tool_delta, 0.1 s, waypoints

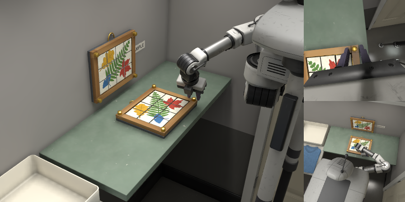R 192 770 1289, 22 88 43, 89 0 -45, 31. Base. Camera 827, 1 53 85, 100 -2 0

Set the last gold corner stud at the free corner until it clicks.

R515505467500500500536 B500500500
